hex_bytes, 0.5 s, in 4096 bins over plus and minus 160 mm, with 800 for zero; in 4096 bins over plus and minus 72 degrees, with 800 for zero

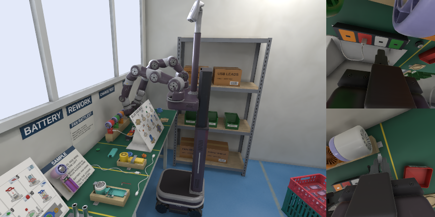R -277 639 1650, -36 93 8, 36 6 93, 11. L -246 649 1481, 34 94 -5, 20 -2 98, 0. Base. Camera 744, 1 33 94, 100 -2 0

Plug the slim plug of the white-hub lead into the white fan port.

7FB81180B7FE8077F7FF17F78067FE800800800FEF800800800
